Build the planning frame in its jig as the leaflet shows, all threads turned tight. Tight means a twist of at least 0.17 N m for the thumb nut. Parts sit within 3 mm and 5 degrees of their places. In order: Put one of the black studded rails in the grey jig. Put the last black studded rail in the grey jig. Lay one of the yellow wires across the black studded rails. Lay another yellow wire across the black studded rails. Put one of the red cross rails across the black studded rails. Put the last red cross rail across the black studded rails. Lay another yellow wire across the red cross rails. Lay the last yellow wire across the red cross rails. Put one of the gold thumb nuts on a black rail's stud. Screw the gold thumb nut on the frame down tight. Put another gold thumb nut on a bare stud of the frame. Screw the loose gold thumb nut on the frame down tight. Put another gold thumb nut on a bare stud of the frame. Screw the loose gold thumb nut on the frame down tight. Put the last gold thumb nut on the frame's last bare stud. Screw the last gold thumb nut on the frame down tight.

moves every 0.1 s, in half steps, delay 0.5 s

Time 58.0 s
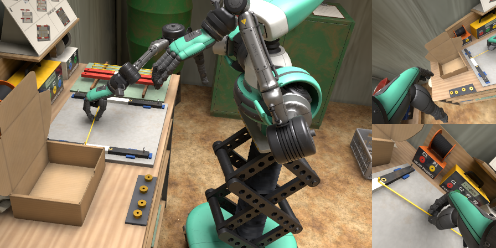C533 R433700556488599500401488500001t515538625i524554626m506554626r491540566l478539559e500648634 L507609463500600499598500519096t515512623i521394624m504394625r487393622l472396602e571627436

hold
R500468502502498500500
R501442508502494498500
R506446524504484496500
R511468539503472492500
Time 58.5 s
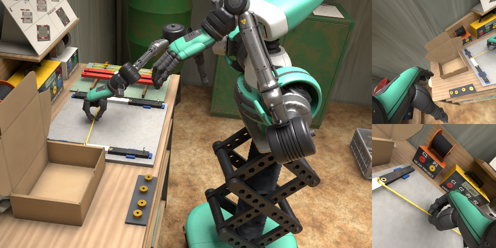C533 R433700556488599500401488500001t515539624i524555625m506555625r490540563l479540557e500648634 L507609463500600499598500519096t515512623i521394624m504394625r487393622l472396602e571627436

R513484547505464490500
R513494547505462490500
R513498547505462492500
R513498547505464492500
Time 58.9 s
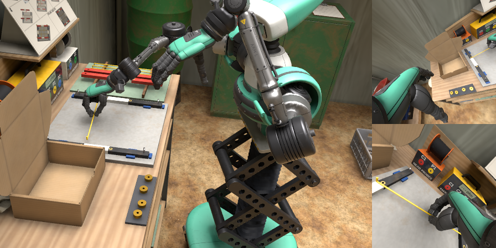C533 R433694557489599500401489498001t515538624i524554625m506555625r490540562l479540556e501646635 L507609463500600499598500519096t515512623i521394624m504394625r487393622l472396602e571627436

R513496547505464492500e523492540
R515496547505462490500e523492536
R513498547505462490500e522496532
R513498547503464492500
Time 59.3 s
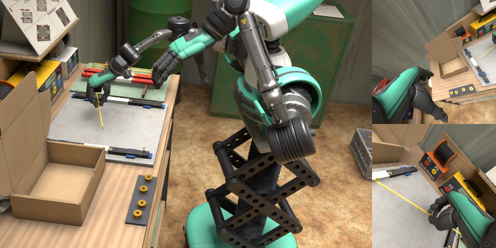C533 R436690566495600502404495474001t515538624i524554625m506555625r490540562l479540556e505644647 L507609463500600499598500519096t515512623i521394624m504394625r487393622l472396602e571627436

R513498547505464492500
R514496549505462492500
R513496547505462490500
R515498547509464489500
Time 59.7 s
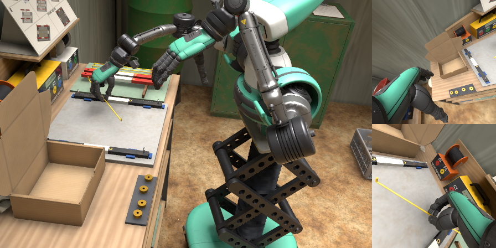C533 R439689576500600506415503448001t515538624i524554625m506555625r490540562l479540556e510643656 L507609463500600499598500519096t515512623i521394624m504394625r487393622l472396602e571627436

R514500549513466489500
R514502549517466489500
R513504547521470488500
R513506545525474490500
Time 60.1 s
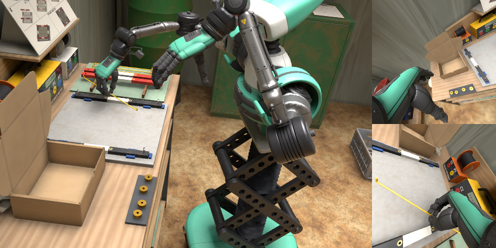C533 R442689587504599510433510427001t515538624i524554625m506555625r490540562l479540556e514643661 L507609463500600499598500519096t515512623i521394624m504394625r487393622l472396602e571627436

R511508543529478490500
R511508541533482490500
R511508541533482492500e487486485
R511510541533482492500e489486487
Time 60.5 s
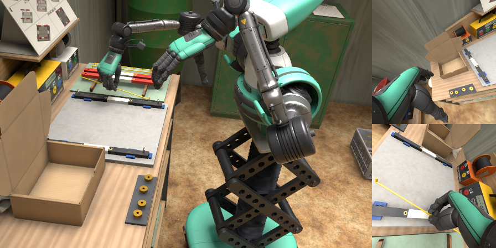C533 R446689598508598520455522413001t515538624i524554625m506555625r490540562l479540556e515643662 L507609463500600499598500519096t515512623i521394624m504394625r487393622l472396602e571627436

R511510541533482492500
R511512539533484492500
R511516537529486492500
R508520531525486492500
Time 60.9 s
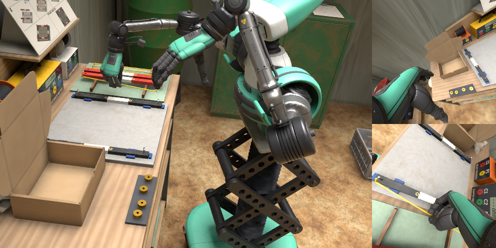C533 R448690608510590542473543414001t515538624i524554625m506556625r490540562l479540556e513642660 L507609463500600499598500519096t515512623i521394624m504394625r487393622l472396602e571627436

R505530520518490495500
R505536510
R502524504m500498499r500501499l500500499
hold
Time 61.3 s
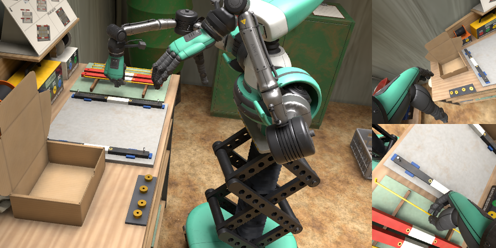C533 R451693618508576564487565425001t515538624i524554625m506556625r490540562l479540556e512640658 L507609463500600499598500519096t515512623i521394624m504394625r487393622l472396602e571627436

hold
hold
R500502498
R500504498500498502500
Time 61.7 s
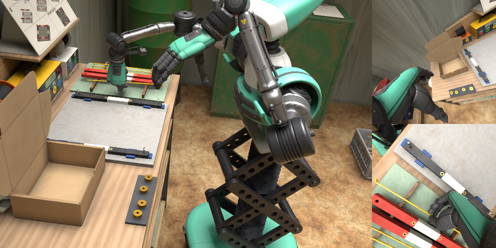C533 R452698623507567574494574433001t515538624i524554625m506556625r490540562l479540556e511641657 L507609463500600499598500519096t515512623i521394624m504394625r487393622l472396602e571627436

R500506498
R500506498
R500504498
hold
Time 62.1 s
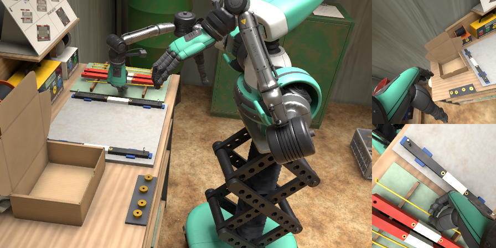C533 R452699624507567574494574433001t515538624i524554625m506555625r490541561l478540555e511642657 L507609463500600499598500519096t515512623i521394624m504394625r487393622l472396602e571627436

hold
Rt500502500i500499500
Rt500501500m500499500
Rt500499500i500501500m500501500
